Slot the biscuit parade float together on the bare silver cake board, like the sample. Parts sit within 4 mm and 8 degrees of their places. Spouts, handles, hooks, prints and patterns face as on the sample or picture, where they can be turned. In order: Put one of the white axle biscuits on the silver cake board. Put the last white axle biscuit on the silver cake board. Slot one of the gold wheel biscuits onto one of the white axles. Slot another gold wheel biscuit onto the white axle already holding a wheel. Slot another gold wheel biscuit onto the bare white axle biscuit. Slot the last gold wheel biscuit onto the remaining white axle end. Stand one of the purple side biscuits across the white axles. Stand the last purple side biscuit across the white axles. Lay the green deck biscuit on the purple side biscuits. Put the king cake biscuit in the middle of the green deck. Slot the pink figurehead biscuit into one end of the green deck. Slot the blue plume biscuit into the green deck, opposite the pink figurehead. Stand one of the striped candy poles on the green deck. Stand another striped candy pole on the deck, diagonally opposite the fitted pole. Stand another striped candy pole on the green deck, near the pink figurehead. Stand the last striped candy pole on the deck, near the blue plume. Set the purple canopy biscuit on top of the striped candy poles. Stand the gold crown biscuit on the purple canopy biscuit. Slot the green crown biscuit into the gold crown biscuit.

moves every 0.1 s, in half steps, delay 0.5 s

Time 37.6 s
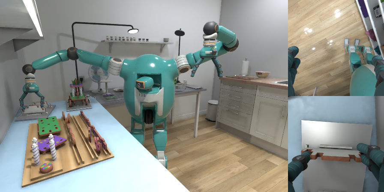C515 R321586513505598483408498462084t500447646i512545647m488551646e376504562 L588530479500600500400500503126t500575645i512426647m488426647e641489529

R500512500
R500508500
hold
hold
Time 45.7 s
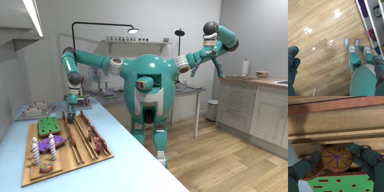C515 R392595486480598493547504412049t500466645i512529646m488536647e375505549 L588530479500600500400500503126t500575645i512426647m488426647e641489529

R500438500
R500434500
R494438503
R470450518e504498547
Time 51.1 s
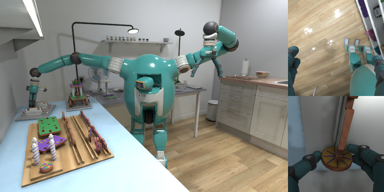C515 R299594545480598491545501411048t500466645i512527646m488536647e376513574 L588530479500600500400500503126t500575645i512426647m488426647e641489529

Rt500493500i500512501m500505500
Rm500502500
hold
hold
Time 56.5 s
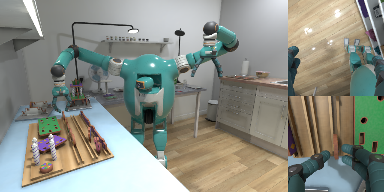C515 R379587494501600500414501449019t500481645i512518646m488518647e377500562 L588530479500600500400500503126t500575645i512426647m488426647e641489529

hold
Rm500495500
Rt500504500i500496500m500495500
Rt500504500i500496500m500495500
Rt500504500i500496500m500495500
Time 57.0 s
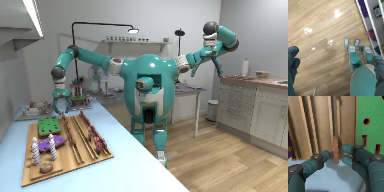C515 R379589494501600500414501449019t500481645i512518646m488518647e377501561 L588530479500600500400500503126t500575645i512426647m488426647e641489529

Rt500504500i500496500m500495500
Rt500499500i500496500m500500499
Rt500501500i500499500m500498499
Rt500505498i500498499m500495498
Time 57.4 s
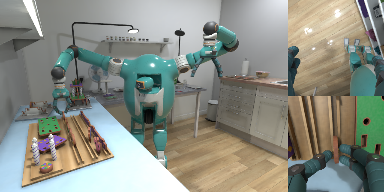C515 R379589494501600500414501449011t500485645i512514646m488513647e377501561 L588530479500600500400500503126t500575645i512426647m488426647e641489529

Rt500509497i500497498m500493498
Ri500496498
Rt500508497i500495498
Rm500493497
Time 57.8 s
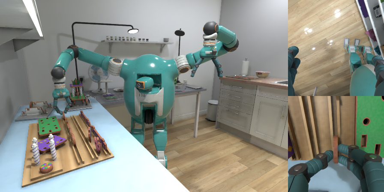C515 R379589494501600500414501449005t500488646i512511647m488510647e377501561 L588530479500600500400500503126t500575645i512426647m488426647e641489529

hold
hold
R500482500
R500462500
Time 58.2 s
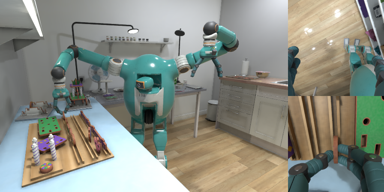C515 R379589494501600500414501449004t500489645i512510646m488509647e377501561 L588530479500600500400500503126t500575645i512426647m488426647e641489529

R500448500e502500518
R500442500
R500438500
R497440503
R481450518500502500500
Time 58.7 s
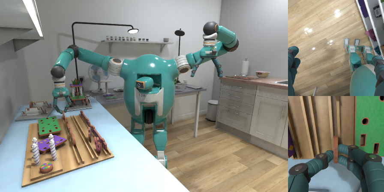C515 R379587494501600500414501449004t500489645i512510646m488509647e377500562 L588530479500600500400500503126t500575645i512426647m488426647e641489529

R463462537500504500500
R446482556501506499500
R435498571501508499500e517498556
R430506574500510500500e518500554
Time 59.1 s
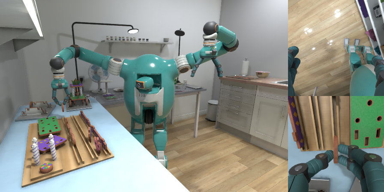C515 R379574494501600500414501449004t500489645i512510646m488509647e378500566 L588530479500600500400500503126t500575645i512426647m488426647e641489529

R430506574500508500500e519498547
R431508573501508501500e519498539
R431506573500508500500e516500533
R430506574501508499500e514502529
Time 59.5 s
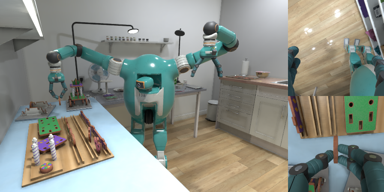C515 R370567503501600500412501452004t500489645i512510646m488509647e380498574 L588530479500600500400500503126t500575645i512426647m488426647e641489529

R431506575500510500500
R433508574501510501500
R431506573501508501500
R432508571501508499500
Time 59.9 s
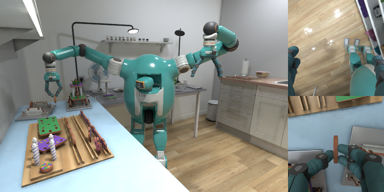C515 R355569520501600500409501458004t500489645i512510646m488509647e384498585 L588531479500600500400500503126t500575645i512426647m488426647e641489529

R435510568500508500500
R446518556500506500500
R461528543501504501500
R478534524501504501500
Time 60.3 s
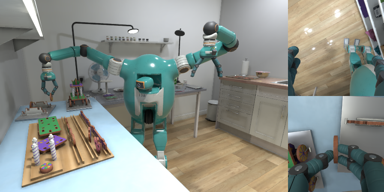C515 R339570536502600500407502464004t500489645i512510646m488509647e387498590 L588530479500600500400500503126t500575645i512426647m488426647e641489529

R492532506
R499520499
hold
hold
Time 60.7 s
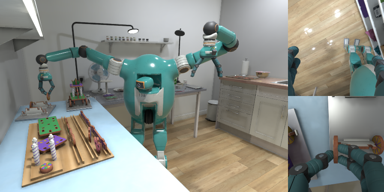C515 R326573550503600500405503469004t500489645i512510646m488509647e386500590 L588530479500600500400500503126t500575645i512426647m488426647e641489529

hold
R503506500500498500500e500508506
R503514500499498501500
R503516500
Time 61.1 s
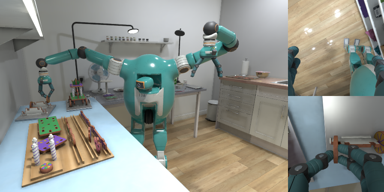C515 R324579551503600500404503470004t500489645i512510646m488509647e384502589 L588530479500600500400500503126t500575645i512426647m488426647e641489529

R500514500
R500516500
R500518500
R500520500
R500520500
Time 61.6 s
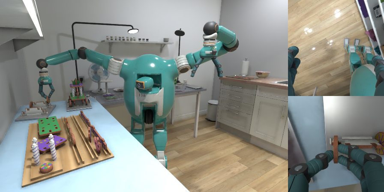C515 R325580551502600500405502470004t500489645i512510646m488509647e385503590 L588530479500600500400500503126t500575645i512426647m488426647e641489529

R499518499
R499516499
R500510500i500494498m500494498
hold
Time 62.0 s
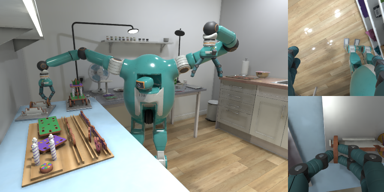C515 R325584552502600500405502470004t500489645i512510646m488509647e384504590 L588530479500600500400500503126t500575645i512426647m488426647e641489529

hold
R500502500t500504498i500497499m500497499
Rt500499500i500501500m500499500
Rt500498500i500502500m500501500
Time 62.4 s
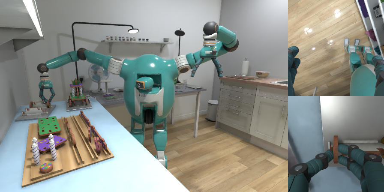C515 R325588551502600500405502470004t500489645i512510646m488509647e383505588 L588530479500600500400500503126t500575645i512426647m488426647e641489529

Rt500497500i500503500m500503500
Rt500497500i500504500m500504500
Rt500495500i500506500m500508500
hold
hold
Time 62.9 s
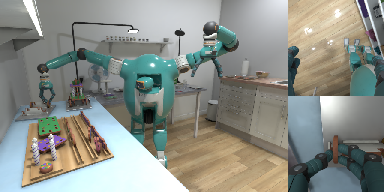C515 R325589552502600500405502470005t500488646i512511646m488509647e383505589 L588530479500600500400500503126t500575645i512426647m488426647e641489529

Rm500503500
hold
Ri500501500
hold
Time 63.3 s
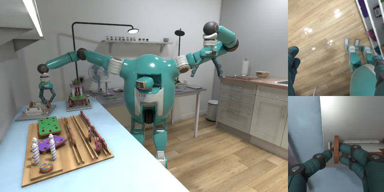C515 R325589552502600500405502470014t500483646i512515646m488514647e383505589 L588530479500600500400500503126t500575645i512426647m488426647e641489529

hold
R500480500
R504462496
R522460476500498500500
R539466452500496500500m500499500
R553480430i500499500
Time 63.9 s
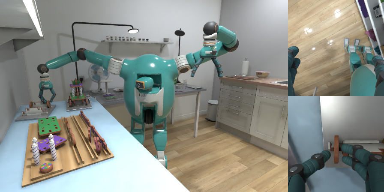C515 R325589552502600500405502470019t500482646i512518646m488518647e383505588 L588530479500600500400500503126t500575645i512426647m488426647e641489529

R561492418500496500500
R564496412500494500500
R565496413500496500500e489500476
R565496413500496500500e486502471
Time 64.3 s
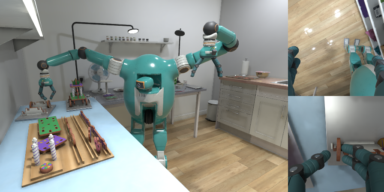C515 R329581546502600499405501468019t500482646i512518646m488518647e385502590 L588530479500600500400500503126t500575645i512426647m488426647e641489529

R564494415500496500500e484502467
R566494416500496500500
R568496413499494499500
R565496413499494499500
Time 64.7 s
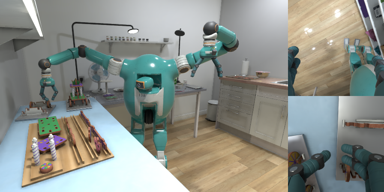C515 R341579530501600500406501465018t500482646i512517646m488517647e384500587 L588530479500600500400500503126t500575645i512426647m488426647e641489529

R564496415500496500500
R564498415500496500500
R567500415499496499500
R567500415499496499500
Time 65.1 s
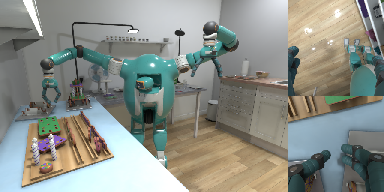C515 R356578511501600500407501462018t500482646i512517646m488517647e381500579 L588530479500600500400500503126t500575645i512426647m488426647e641489529

R565500413500494500500
R565500413500494500500
R567500412
R565500413499496501500
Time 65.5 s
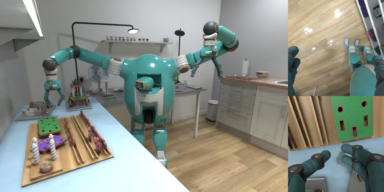C515 R370577492501600500409501459018t500482646i512517646m488517647e377501566 L588530479500600500400500503126t500575645i512426647m488426647e641489529

R567500415499494501500e516508409
R567498415500494500500
R564498415
R566502416499496499500
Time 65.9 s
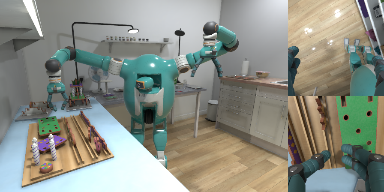C515 R385577473501600501410501455018t500482646i512517646m488517647e376504548 L588530479500600500400500503126t500575645i512426647m488426647e641489529

R566502416497494500500
R560508422
R549516434500496500500
R529526462e528508461
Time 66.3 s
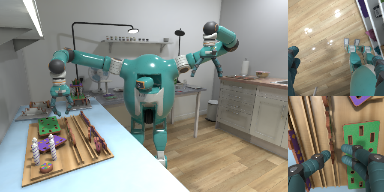C515 R399577454501600501412501452018t500482646i512517646m488517647e379506527 L588530479500600500400500503126t500575645i512426647m488426647e641489529

R511534485e512508484
R501522499
hold
R499502501
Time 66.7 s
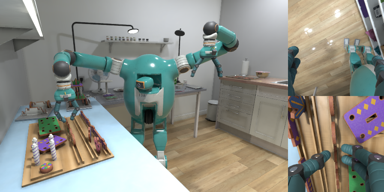C515 R413579436501600501414501450018t500482646i512517646m488517647e388510508 L588530479500600500400500503126t500575645i512426647m488426647e641489529

hold
hold
hold
hold
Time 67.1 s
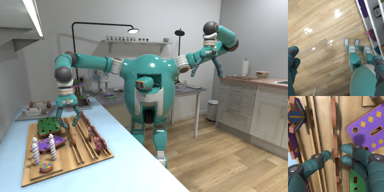C515 R416584433501600501414501449018t500482646i512517646m488517647e392512502 L588530479500600500400500503126t500575645i512426647m488426647e641489529

R499498499
hold
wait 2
R501512501
R503522503
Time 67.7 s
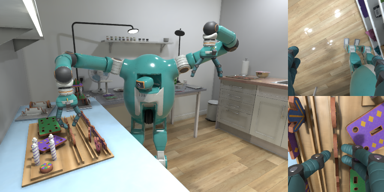C515 R415584433501600500414501449018t500482646i512517646m488517647e392512502 L588530479500600500400500503126t500575645i512426647m488426647e641489529

R501526501
R500524500
R500516500
hold
hold
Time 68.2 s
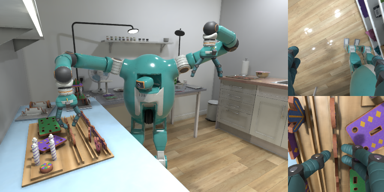C515 R415584433501600500414501449018t500482646i512517646m488517647e392512502 L588530479500600500400500503126t500575645i512426647m488426647e641489529

Rt500504500i500497500m500495500
Rt500505500i500496500
Rt500505500i500496500m500495500
Rt500505500i500496500m500494500
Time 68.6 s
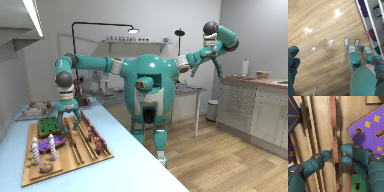C515 R416589433501600501414501449018t500482646i512517646m488517647e392514502 L588530479500600500400500503126t500575645i512426647m488426647e641489529

Rt500505500i500496500m500494500
Rt500505500i500496500m500494500
Rt500500499i500495500m500499499
Rt500503499i500499500m500497499
Rt500506497i500497498m500495497
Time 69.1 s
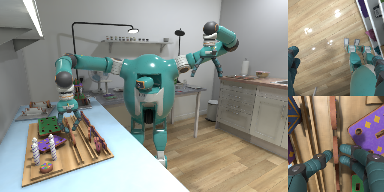C515 R416589433501600500414501449010t500486646i512514646m488513647e392514502 L588530479500600500400500503126t500575645i512426647m488426647e641489529

Rt500510496i500496498m500492497
hold
hold
R500480500i500495498
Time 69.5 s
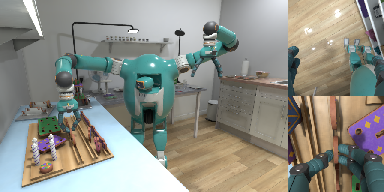C515 R416589433501600500414501449005t500488646i512511647m488510648e392514502 L588530479500600500400500503126t500575645i512426647m488426647e641489529

R500460500
R500446500
R500440500
R500436500
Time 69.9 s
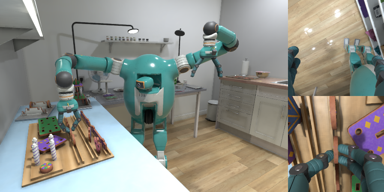C515 R416589433501600500414501449004t500489645i512511646m488510647e392514502 L588530479500600500400500503126t500575645i512426647m488426647e641489529

R496438504
R480450522500502500500
R458466543500504500500
R442482561500504500500e462482565
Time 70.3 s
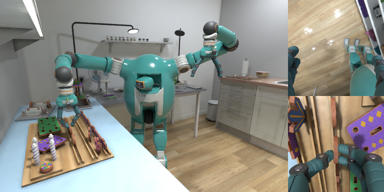C515 R416582433501600500414501449003t500489645i512511646m488509647e392512503 L588530479500600500400500503126t500575645i512426647m488426647e641489529

R431494573500506500500e459486574
R427500574501506499500e461492581
R426502576501506499500
R426500576500506500500
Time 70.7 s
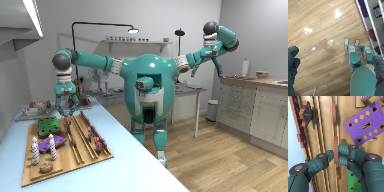C515 R414569435501600500414501449003t500489645i512511646m488509647e390507506 L588531479500600500400500503126t500575645i512426647m488426647e641489529

R428500575500506500500
R428500575500506500500
R428502575503506500500
R427504574503506500500
